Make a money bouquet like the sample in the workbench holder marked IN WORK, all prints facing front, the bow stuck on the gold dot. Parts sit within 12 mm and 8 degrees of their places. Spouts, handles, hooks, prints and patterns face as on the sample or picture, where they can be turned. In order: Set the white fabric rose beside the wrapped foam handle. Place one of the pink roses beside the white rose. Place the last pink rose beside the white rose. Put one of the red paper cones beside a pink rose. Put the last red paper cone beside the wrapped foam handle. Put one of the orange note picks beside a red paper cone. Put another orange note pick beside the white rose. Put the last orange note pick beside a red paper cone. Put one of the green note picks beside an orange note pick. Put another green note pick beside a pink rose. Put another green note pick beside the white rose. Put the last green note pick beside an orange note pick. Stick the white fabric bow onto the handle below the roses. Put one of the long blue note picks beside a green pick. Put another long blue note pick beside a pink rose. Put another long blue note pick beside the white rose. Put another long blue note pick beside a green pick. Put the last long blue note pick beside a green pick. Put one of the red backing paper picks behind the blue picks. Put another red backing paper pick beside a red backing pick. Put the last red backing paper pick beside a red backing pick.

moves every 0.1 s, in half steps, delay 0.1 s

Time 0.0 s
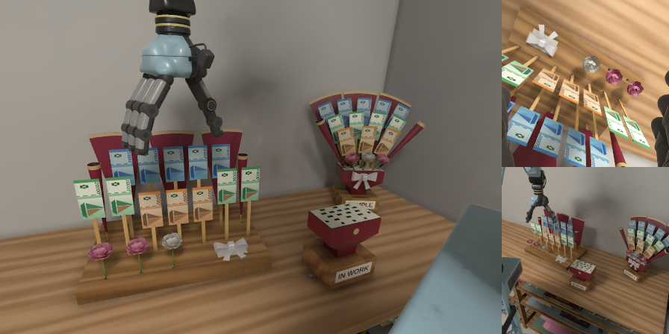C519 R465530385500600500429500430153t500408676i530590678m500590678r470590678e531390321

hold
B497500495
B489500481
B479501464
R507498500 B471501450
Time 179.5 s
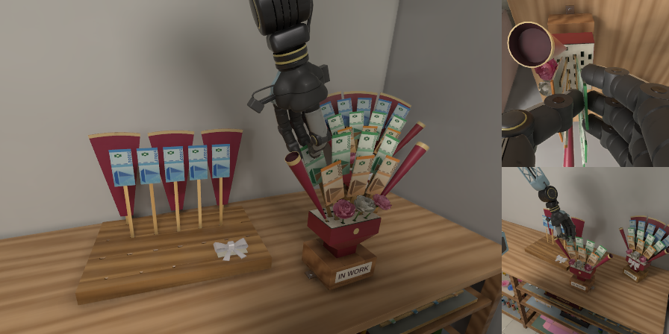C519 R533537393532591524465488593000t500488675i530504677m500508678r470508677e485378316

hold
R503504500t500508497i500496498m500494498r500496498
R500500500t500502500i500499500m500498500r500499500
Rt500499500i500501500m500501500r500501500
hold
Rt500499499i500501499m500501499r500501499
Rt500501500i500499500m500499500r500499500
R497492500t500499500i500502500m500501500r500502500
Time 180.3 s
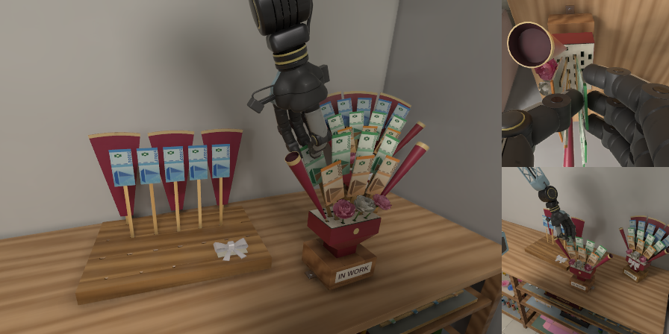C519 R533537393532591524465488593000t500486675i530506677m500510678r470510677e484378316

R493478497t500494500i500507500m500506500r500507500
R487456492t500489500i500515500m500510500r500511500
R477442492500500503500t500487500i500516501m500513500r500512501
R452456505494500509500t500487501i500515501m500513500r500512501e513468476
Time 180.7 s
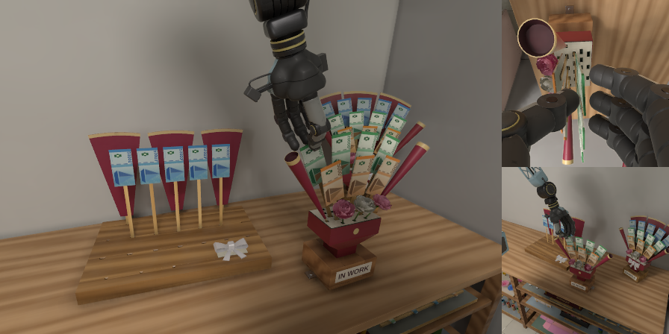C519 R530531392532592524465488593014t500479675i530516677m500517678r470517677e484375312

R429482521488502514500i500510500m500510500r500509500
R420520533486502515500i500506500
R422548536487502517500t500498500
R427566532490500517500
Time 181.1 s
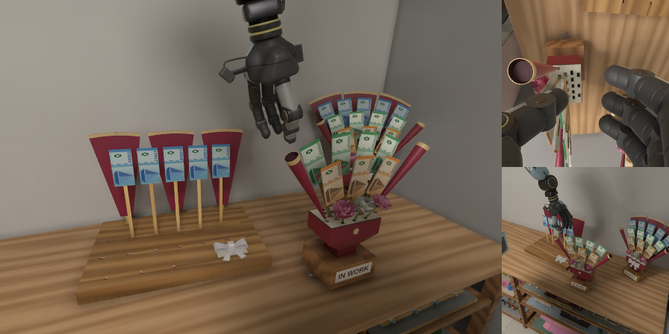C519 R515530396523596517467492594036t500469676i530528678m500528678r470528678e487372312

R433572531492500516500
R439580529490502514500
R444586525490502514500
R452594522492500513500e509568565
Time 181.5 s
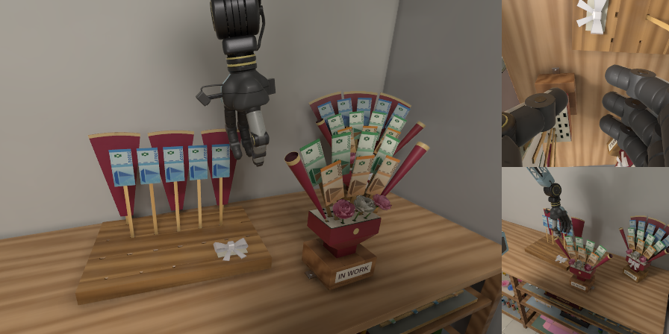C519 R500546402514599509469496595036t500469676i530528678m500529678r470528678e488383325

R462596520494500512500e510572562
R469600515494500512500e514576561
R475602513495500511500
R483606510497500510500
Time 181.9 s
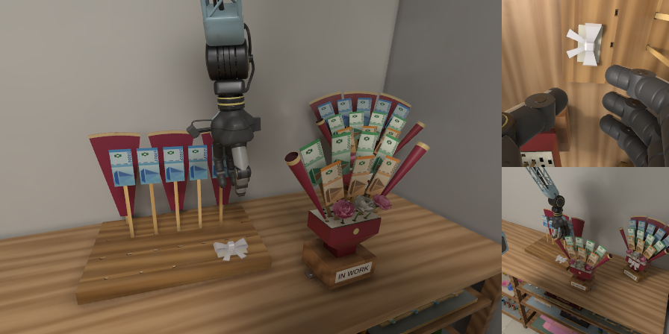C519 R492567406506600503469499595036t500469676i530528678m500529678r470528678e489399338

R487604507497502510500
R491598504497502507500
R495588503497500507500
R498570501
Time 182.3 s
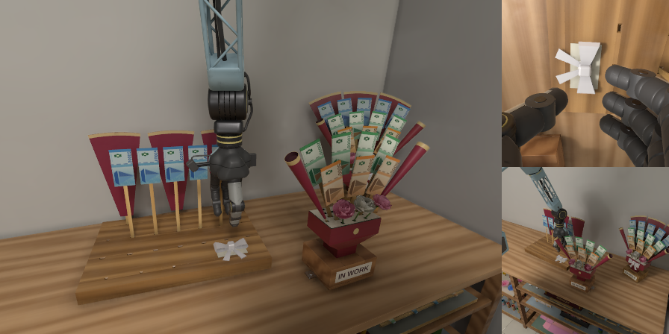C519 R489588408502600500470500595036t500469676i530528678m500529678r470528678e492417348

R503548500
R500524497
R500508497
hold
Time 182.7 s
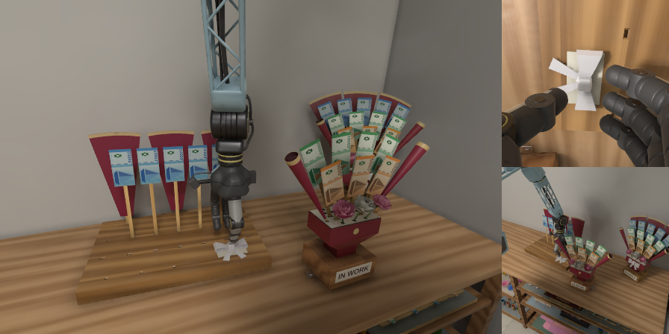C519 R489597407500600500470500595036t500469676i530528678m500529678r470528678e494426352

hold
R501520502
R502540503498502501500t500502500i500499500m500498500r500499500
R504548502t500505500i500495500m500495500r500496500
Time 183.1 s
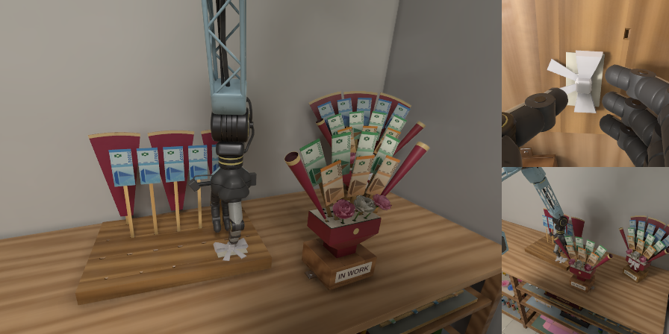C519 R489600408500600500470500595036t500469676i530528678m500529678r470528678e495428353

R504540502t500505500m500495500
R502524499t500505500i500495500m500495500r500496500
Rt500505500i500495500m500495500r500496500
Rt500505500i500495500m500495500r500501500
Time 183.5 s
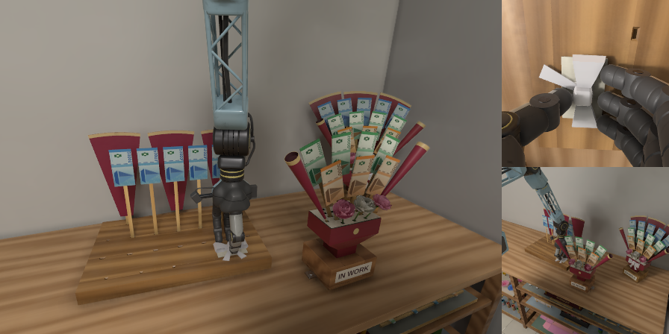C519 R490607408500600499470501596027t500474676i530524678m500524678r470525678e496436355

Rt500501500i500495500m500495500
Rt500499500i500501500m500495500
Rm500495500
Rm500495500
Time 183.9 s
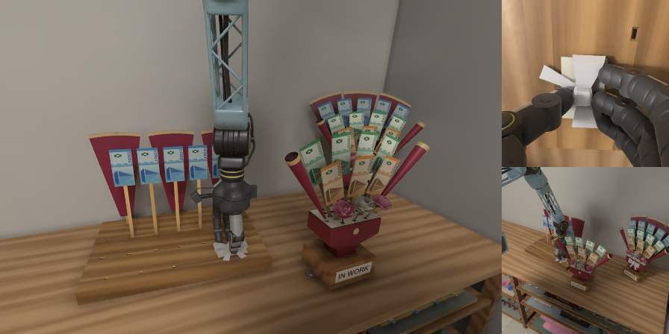C519 R489607408500600499471501596019t500475676i530522679m500517678r470526678e496435355

Rt500502499i500498499m500499499
Rt500505498i500497499m500498499r500499500
Rt500507498i500496499m500497499r500497500
hold
Rm500496498
Ri500496499
Rr500499499
R500498500m500496499
R500492500
